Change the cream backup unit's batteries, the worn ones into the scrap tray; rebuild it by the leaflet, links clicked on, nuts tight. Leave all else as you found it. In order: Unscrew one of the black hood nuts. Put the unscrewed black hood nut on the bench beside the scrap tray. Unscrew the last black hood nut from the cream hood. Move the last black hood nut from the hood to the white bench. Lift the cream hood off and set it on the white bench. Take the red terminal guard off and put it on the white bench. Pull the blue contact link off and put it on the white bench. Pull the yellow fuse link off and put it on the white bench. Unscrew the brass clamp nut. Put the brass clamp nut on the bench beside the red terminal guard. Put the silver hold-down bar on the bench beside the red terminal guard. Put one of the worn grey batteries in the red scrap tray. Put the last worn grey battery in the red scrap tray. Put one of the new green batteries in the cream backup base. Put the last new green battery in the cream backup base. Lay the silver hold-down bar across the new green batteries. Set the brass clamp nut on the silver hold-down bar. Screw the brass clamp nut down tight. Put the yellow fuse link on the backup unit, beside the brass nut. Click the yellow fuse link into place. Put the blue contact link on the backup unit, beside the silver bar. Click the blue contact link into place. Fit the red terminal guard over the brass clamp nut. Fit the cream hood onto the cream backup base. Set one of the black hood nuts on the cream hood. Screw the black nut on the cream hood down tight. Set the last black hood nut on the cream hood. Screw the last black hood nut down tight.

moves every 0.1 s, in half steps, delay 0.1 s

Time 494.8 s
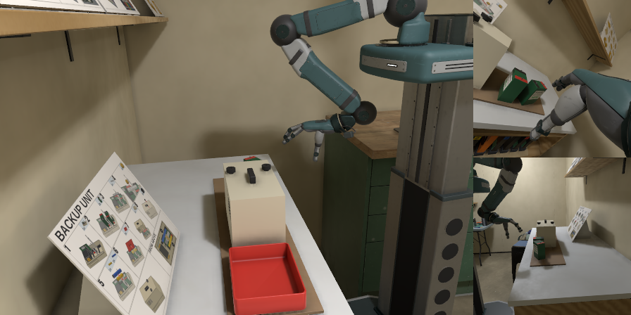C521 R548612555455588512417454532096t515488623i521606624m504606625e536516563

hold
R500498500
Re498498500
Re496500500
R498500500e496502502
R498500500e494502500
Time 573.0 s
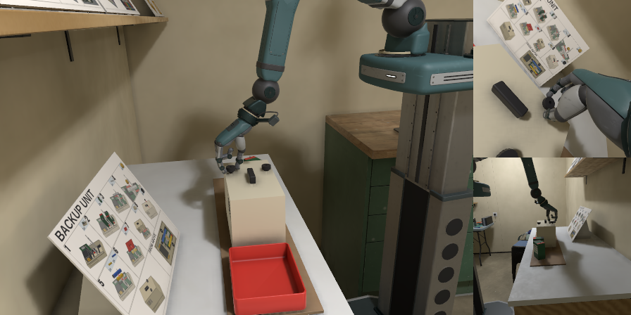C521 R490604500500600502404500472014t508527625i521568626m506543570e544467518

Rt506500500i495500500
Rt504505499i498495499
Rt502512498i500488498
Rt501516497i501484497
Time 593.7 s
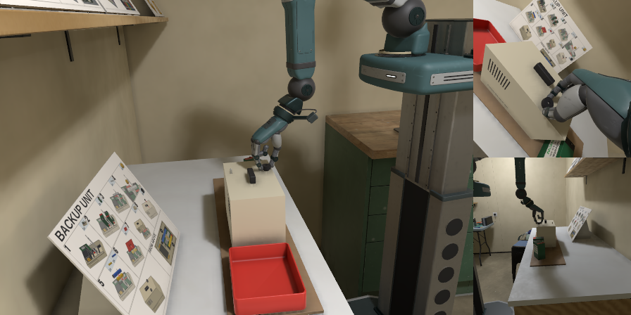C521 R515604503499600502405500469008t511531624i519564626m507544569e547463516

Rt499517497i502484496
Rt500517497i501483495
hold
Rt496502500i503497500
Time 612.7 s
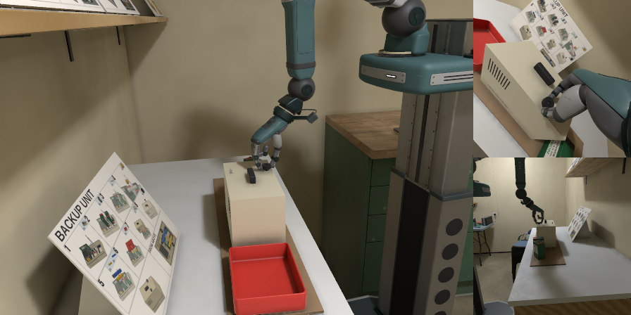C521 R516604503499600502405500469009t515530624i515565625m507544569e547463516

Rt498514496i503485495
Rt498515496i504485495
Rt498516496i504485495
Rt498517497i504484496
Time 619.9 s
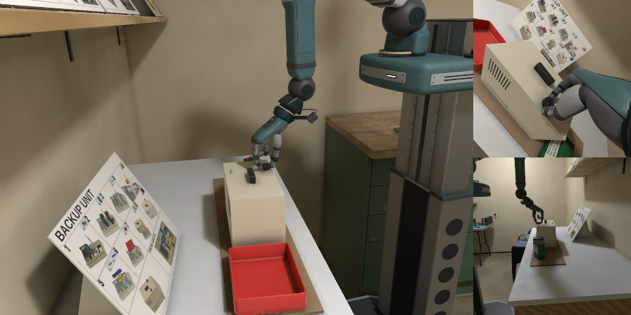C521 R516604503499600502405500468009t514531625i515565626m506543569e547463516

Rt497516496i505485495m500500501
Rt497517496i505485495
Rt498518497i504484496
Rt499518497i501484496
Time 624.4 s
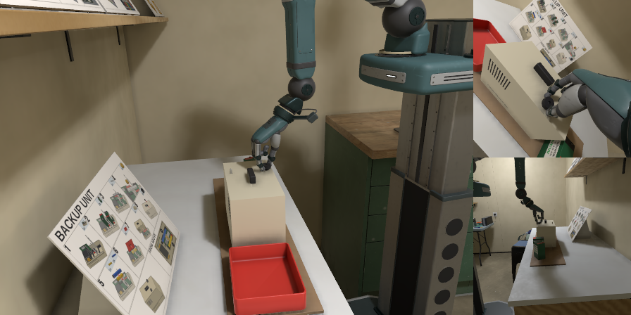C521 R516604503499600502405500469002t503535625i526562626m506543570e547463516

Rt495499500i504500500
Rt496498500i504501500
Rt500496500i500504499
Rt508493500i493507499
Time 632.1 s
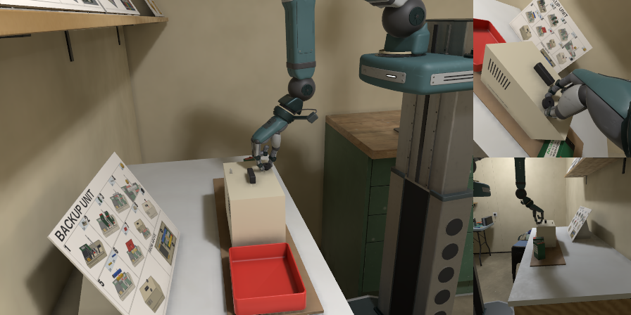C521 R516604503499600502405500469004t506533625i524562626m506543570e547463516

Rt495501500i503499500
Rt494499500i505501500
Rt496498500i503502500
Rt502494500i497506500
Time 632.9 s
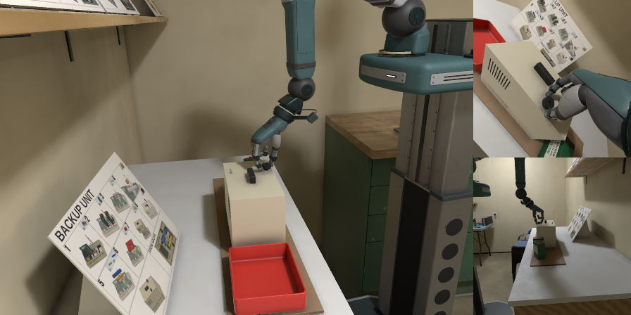C521 R516604503499600502405500469012t508529625i521569626m506543570e547463516

Rt504511498i500488498
Rt502515497i502484497
Rt498514497i502486497
hold
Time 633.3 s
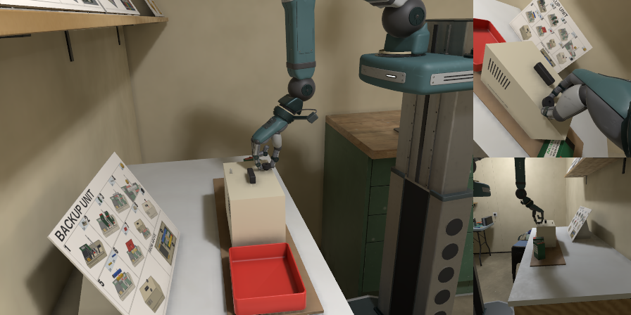C521 R516604503499600502405500469009t515530625i515565626m506543570e547463516

Rt497514496i503486496
Rt497515496i504486496
Rt497516496i505485495
Rt498517497
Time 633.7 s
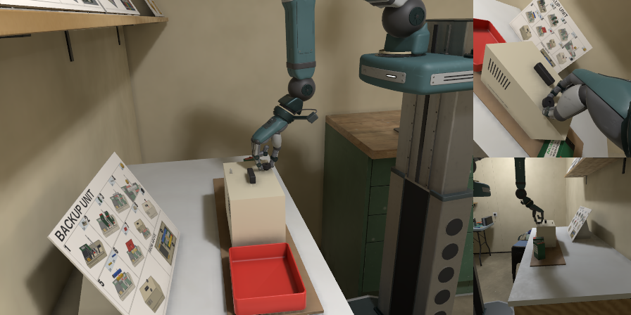C521 R516604503499600502405500469008t511531625i519564626m506543570e547463516

Rt499518497i503484496
Rt500518497i501484496
Rt502518497
Rt496503500i503497500
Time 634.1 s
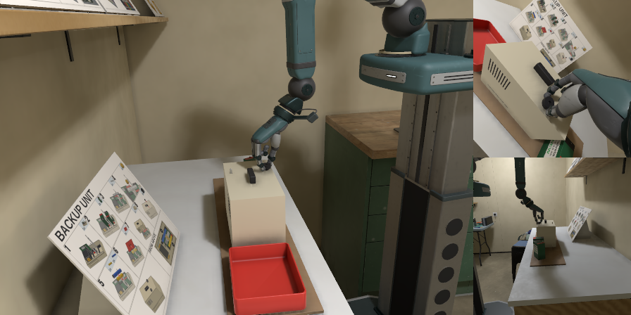C521 R516604503499600502405500469002t504535625i526561626m506543570e547463516

Rt495499500i504500500
Rt495498499i504501499
Rt500496500i500504500
Rt507493500i493508500
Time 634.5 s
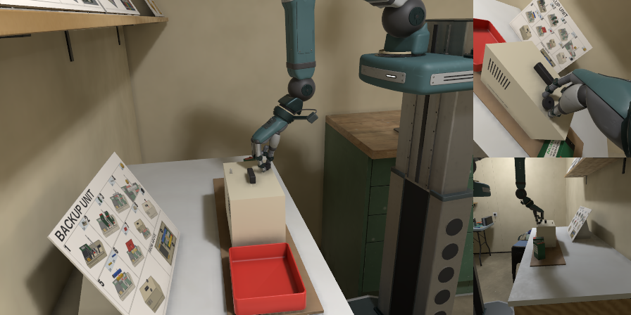C521 R516604503499600502405500469003t498535624i531561626m506543570e547463516

Rt514492500i486508500
Rt515494500i486505500
Rt510499499i491499499
Rt505508498i498491498
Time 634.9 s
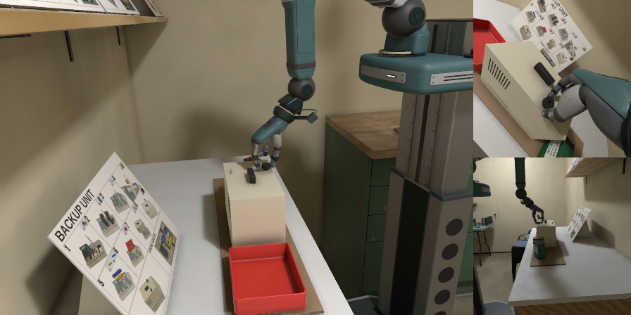C521 R516604503499600502405500469014t513527625i516570626m506543570e547463516

Rt502514497i501485497
Rt498515497i502485497
hold
Rt498514496i503486496
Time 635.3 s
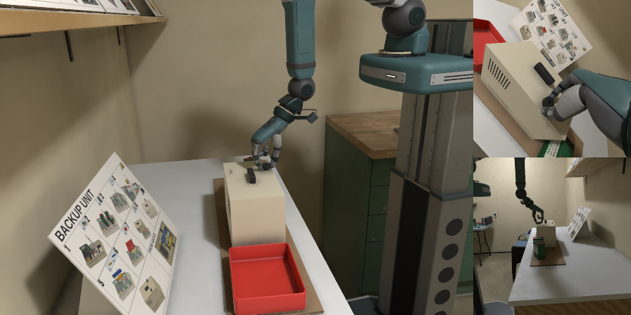C521 R516604503499600502405500468009t514530625i515565626m506543570e547463516

Rt498515496i504486496
Rt497516497i504485496
Rt497517497i504485496
Ri503484496
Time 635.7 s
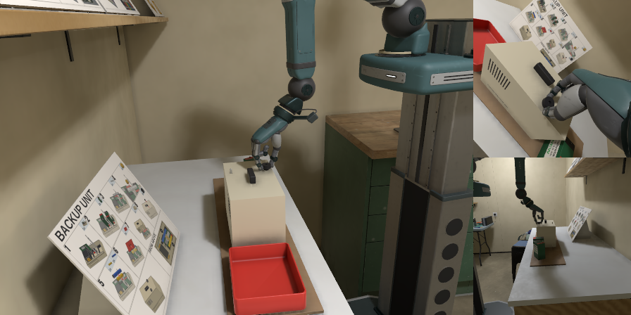C521 R516604503499600502405500469008t510531625i519564626m506543570e547463516

Rt499518497i502484496
Rt501518497i501484495
Rt495504499i504496499
Rt495501499i504499499
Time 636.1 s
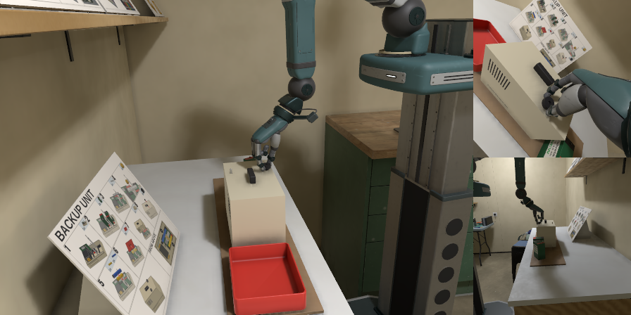C521 R516604503499600502405500469002t503535625i527561626m506543570e547463516

Rt495499500i504501500
Rt497497500i501503500
Rt504494500i496506500
Rt512492500i489508500
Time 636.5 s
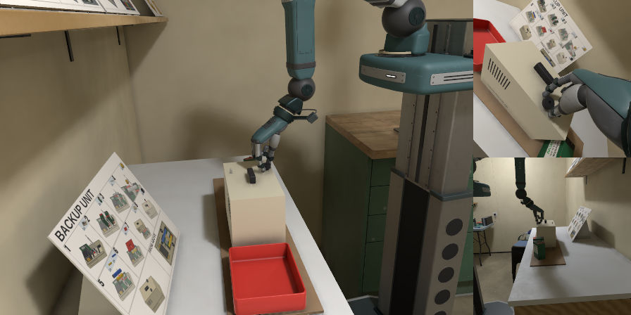C521 R516604503499600502405500469004t498534625i530563626m506543570e547463516

Rt516493500i485506500
Rt513497500i489502500
Rt507505499i495494499
Rt502512498i500487498
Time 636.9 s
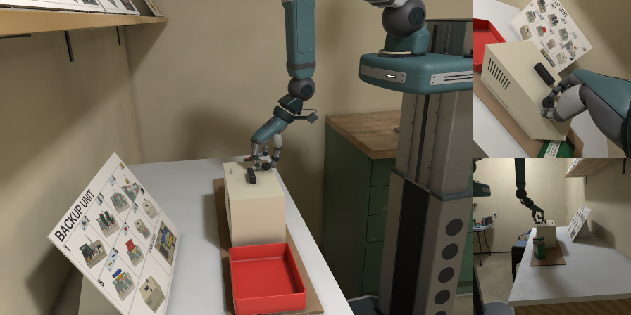C521 R516604503499600502405500469014t515527625i515569626m506543570e547463516

Rt501516496i502484497
Rt497514496
Ri502486496
Rt497514496i503486496
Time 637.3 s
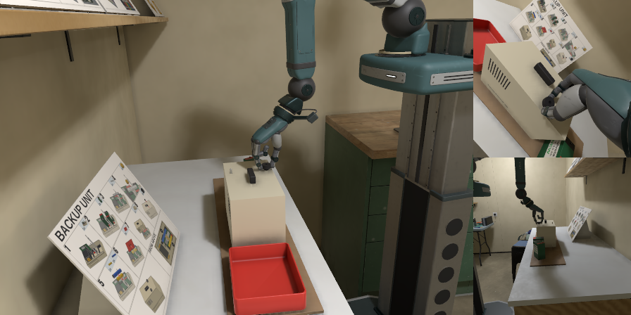C521 R516604503499600502405500468009t514530625i515565626m506543570e547463516

Rt497515496i504486495
Rt497516496i505485495
Rt497518497i504485496
Rt498518497i503484496
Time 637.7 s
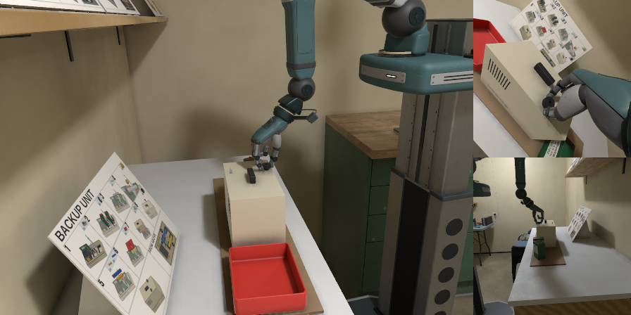C521 R516604503499600502405500469007t509531625i521564626m506543570e547463516

Rt500518497i501484496
Rt502518497i499484495
Rt496502500i503498500
Rt494499500i504501500
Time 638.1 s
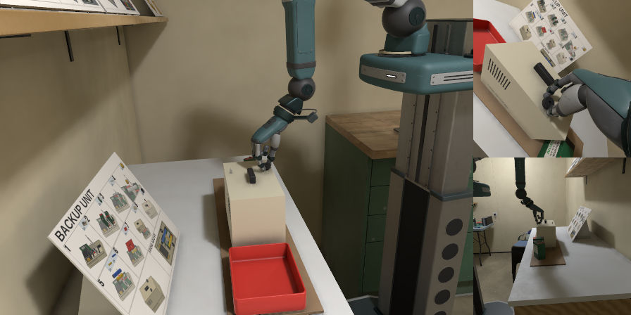C521 R516604503499600502405500469001t502536625i527561626m506543570e547463516

hold
Rt501495500i499504500
Rt509492500i492507499
Rt515492500i486508500
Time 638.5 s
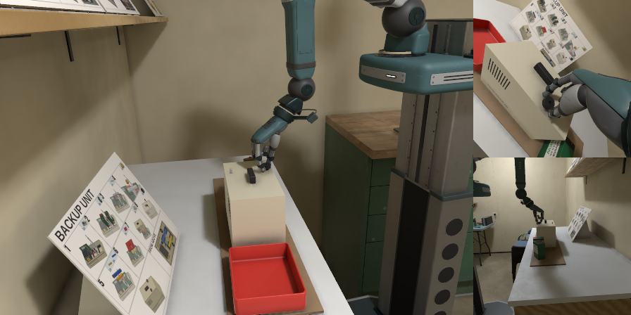C521 R516604503499600502405500469006t500533625i529563626m506543570e547463516

Rt515494500i487505500
Rt509501499i492498499
Rt504510498i498490498
Rt501516497i501484497
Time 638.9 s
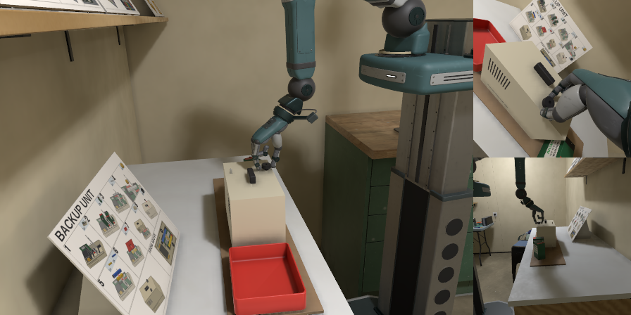C521 R516604503499600502405500469013t515528624i515568625m506543570e547463516

Rt497515497i502485497
hold
Ri503486496
Rt497515496i504486496
Rt497516496i505485496
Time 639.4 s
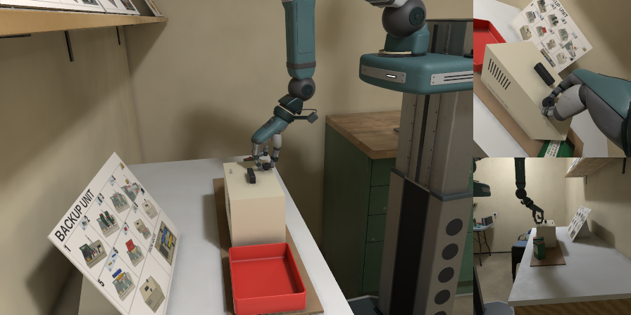C521 R516604503499600502405500468009t513530625i515565626m506543570e547463516

Rt497517497i505485496
Rt498518497i504484496
Rt499518497i501483496
Rt502518497i500483495
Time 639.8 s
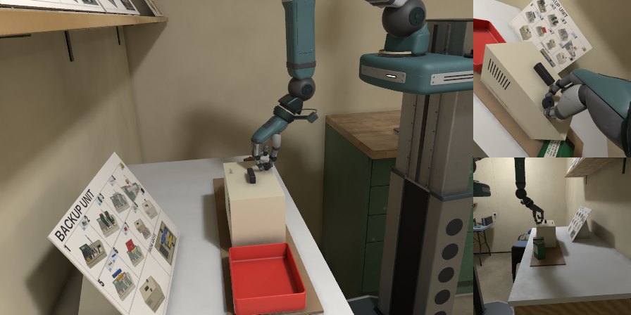C521 R516604503499600502405500469006t507532625i524563626m506543570e547463516

Rt496503499i503497499
Rt496500500i504500500
Rt496498500i504502500
Rt499496500i500503500
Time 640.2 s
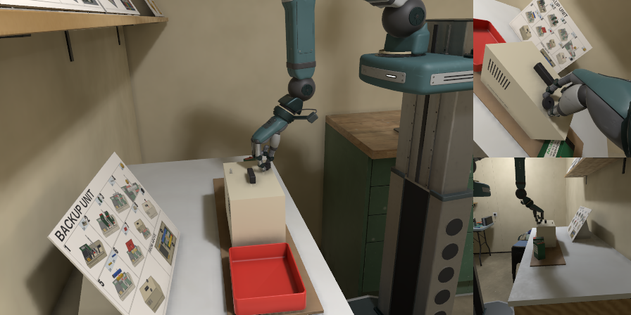C521 R516604503499600502405500469001t500536624i529561626m506543570e547463516

Rt506493500i494507499
Rt513492500i487508500
Rt516493500i486506500
Rt511498500i490501500
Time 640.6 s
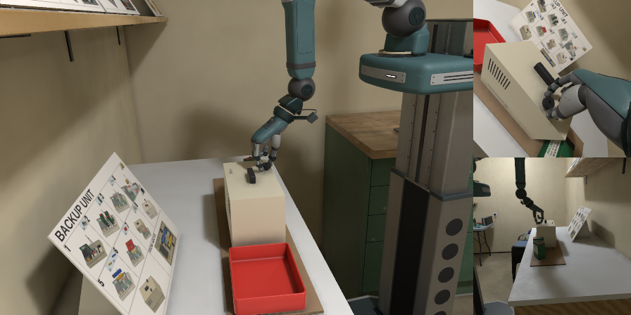C521 R516604503499600502405500469010t504530625i524567626m506543570e547463516

Rt506506499i497493499
Rt502514497i501486497
Rt501516496i502484497
Rt498514497i502486497
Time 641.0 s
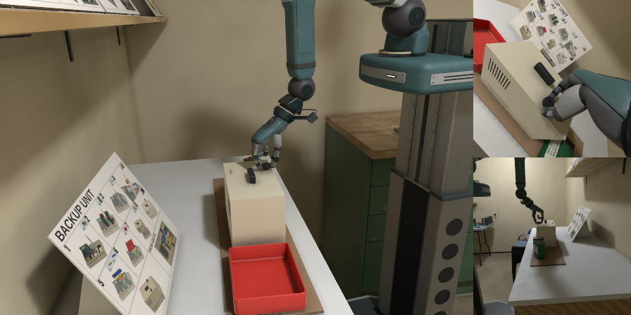C521 R516604503499600502405500469010t515530625i515566625m506543570e547463516

Rt497514496i502486496
Rt497515496i503486496
Rt497516496i504486496
Rt498517497i505485496
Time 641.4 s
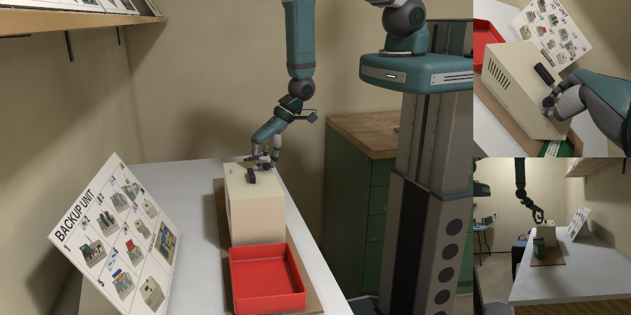C521 R516604503499600502405500469009t512530625i516564626m506543570e547463516

Rt498518497i504485496
Rt500518497i502485496
Ri500485495
Rt504517497i499485495
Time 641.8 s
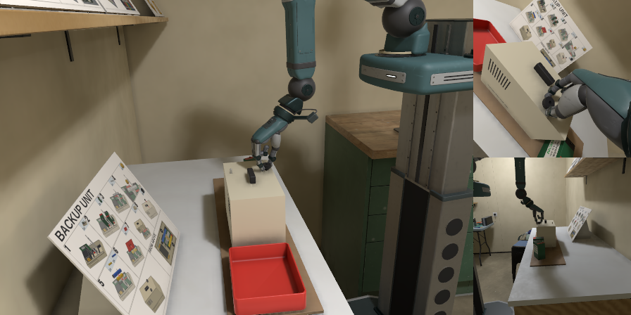C521 R516604503499600502405500469003t505534625i524562626m506543570e547463516

Rt504509499i500491497
Rt498502500i502498499
Rt495498500i504502500
Rt496497499i502504500
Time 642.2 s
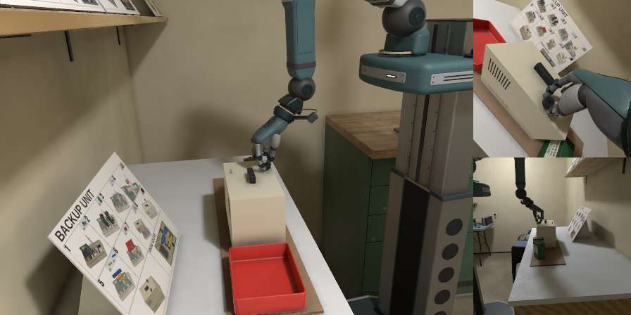C521 R516604503499600502405500469000t502536625i529560625m506543570e547463516

Rt502494499i497507500
Rt510492500i490508500
Rt514492500i487507500
Rt499501500i501499500
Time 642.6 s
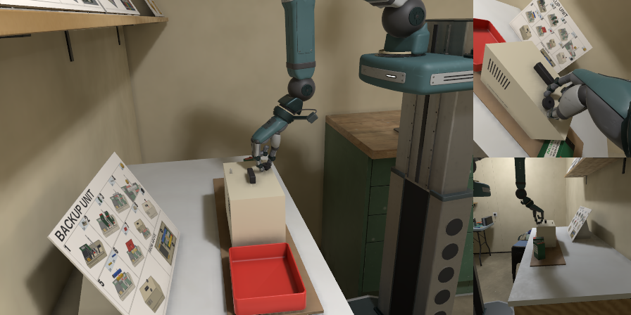C521 R516604503499600502405500469009t503531624i526566625m506543570e547463516

Rt502499500i499499500m500500502
Rt506497500i495500500m500500504
hold
R500498500
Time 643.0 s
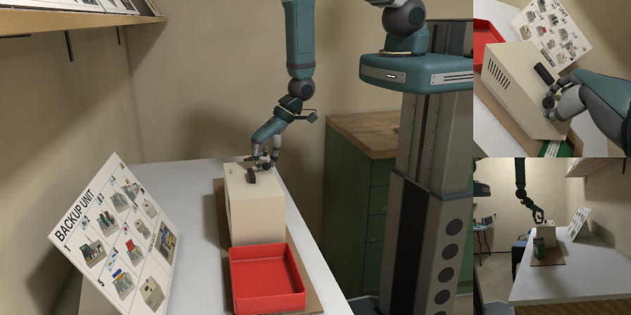C521 R516604503499600502405500469013t510528625i520568626m506543572e547463516

R500496500i498500500
R500494500i499500500
hold
hold
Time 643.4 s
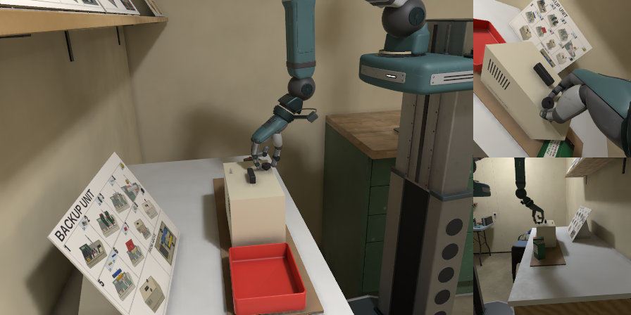C521 R516603503499600502405500469016t515525625i515569626m506543574e548463516

hold
Rt500506500i500494500
hold
Rt500506500i500494500
Rt500501499i500498499
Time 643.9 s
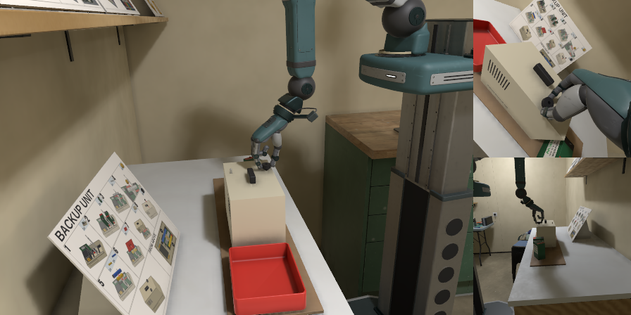C521 R516603503499600502405500469010t515529625i515565626m506543574e548462516

Rt501505498i501494498m500500499
Rt501510497i502489497m500500497
Rt501512497i502487497
Rm500500497
Rm500500497
Rm500500497
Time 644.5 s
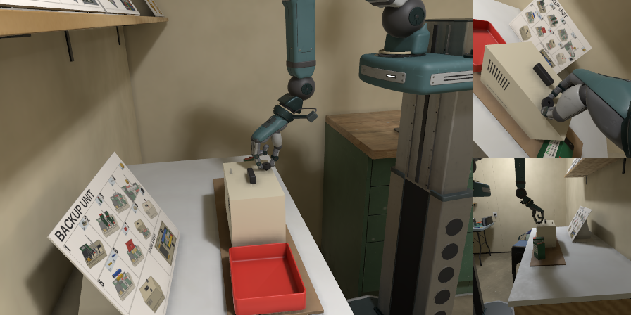C521 R515603503499600502405500469009t515530624i516564626m506543571e548462516

Rm500500497
hold
Rt501512497m500500497
hold
Rm500500497
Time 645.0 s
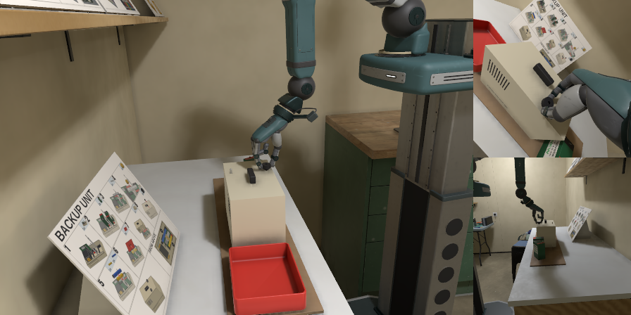C521 R515603503499600502405500469009t515530624i516564626m507544566e548462516

hold
hold
Ri501488496m500501499
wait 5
Rt500507498i501493498m500500501
Rt500496500i500504500m500500502
Rt500495500i500505500m500500503
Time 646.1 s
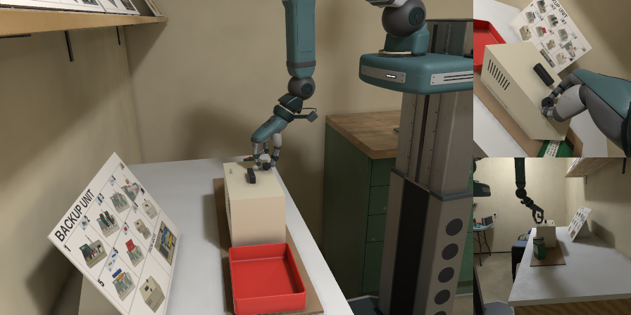C521 R516603503499600502405500468010t515530624i515564625m507544564e548462516

Rm500500503
hold
Rm500500502
Rt500501500i500499500
Rt500506499i500494499m500500502
Rt501512498i501487498
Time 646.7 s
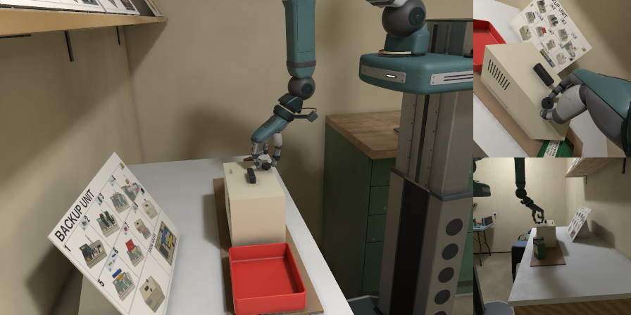C521 R516603503499600502405500469016t515525624i515569625m507544568e548462516

Rt501516497i502484497
Rt498514497i503485497
Ri503486496m500500501
Rt497514496i503485495
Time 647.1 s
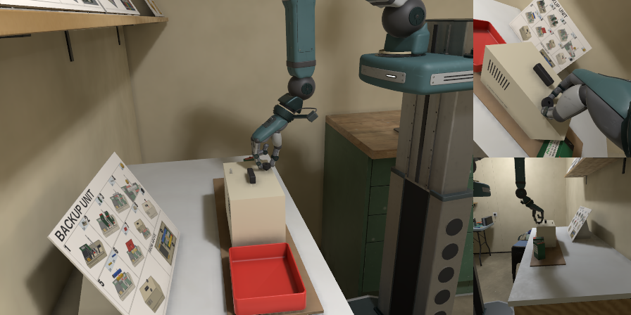C521 R516603503499600502405500469009t515530624i516564626m507544569e548462516

Rt498515496i504485495
Rt498516496
Rt498517497i503485496
Rt500517497i502484495
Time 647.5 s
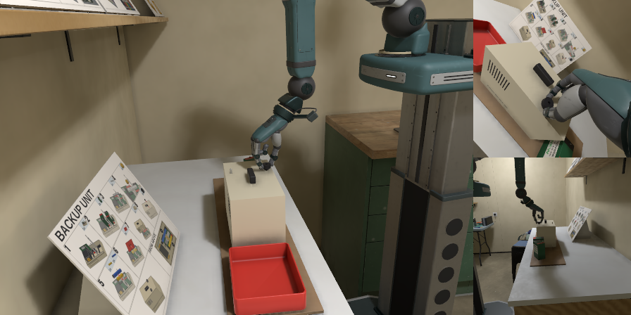C521 R515603503499600502405500469007t510531624i520563626m507544570e548462516

Rt501517497
Ri499484495
Rt497502500i503497500
Rt495499500i504500500
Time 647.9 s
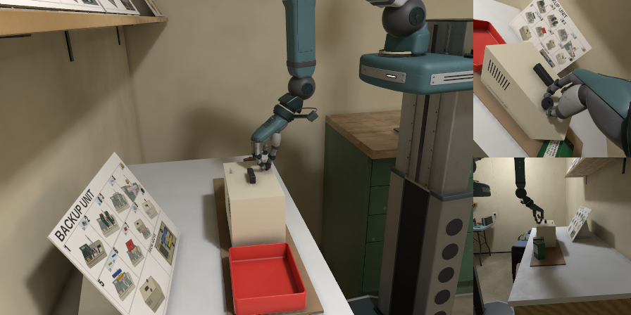C521 R516603503499600502405500469002t504535624i526560626m507544570e548462516

Rt495498500i504501500
Rt500496500i500504500
Rt506493500i493507500
Rt513492500i488507500
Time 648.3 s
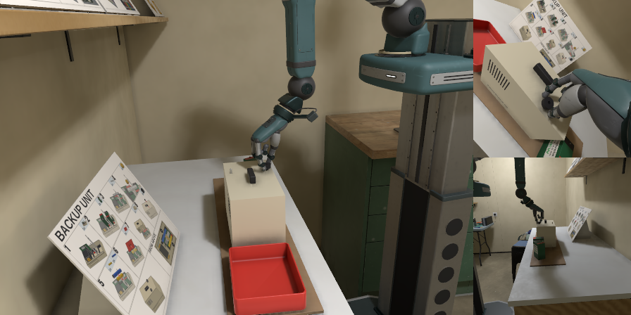C521 R516603503499600502405500469005t499533624i531561626m507544570e548462516

Rt513494500i487505500
Rt509500499i491499499
Rt505508498i497491498
Rt503515497i501485497
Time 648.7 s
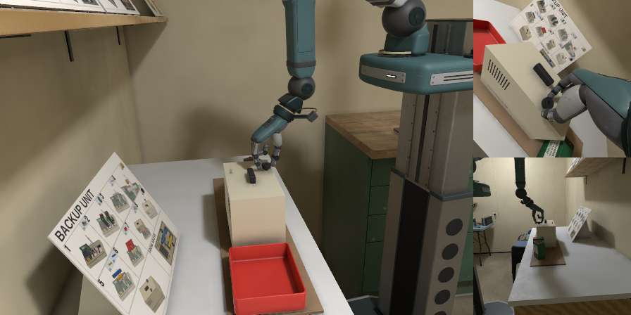C521 R516603503499600502405500469015t514526624i516568626m507544570e548462516

Rt498515497i502484496
hold
Ri503486496
Rt498514496
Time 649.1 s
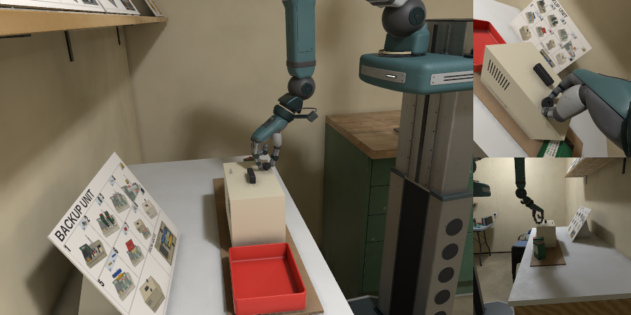C521 R516603503499600502405500469009t513530624i515564625m507544570e548462516

Rt498515496i504485495
Rt498516496i504484495
Rt499517497i504484495
Rt500517497i502483495
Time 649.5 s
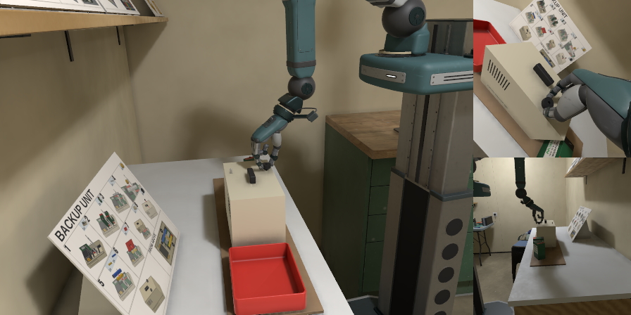C521 R516603503499600502405500469007t509531624i520563626m507544570e548462516

Rt502517497
Rt496503500i502496500
Rt495500500i503499500
Rt495498500i504500500
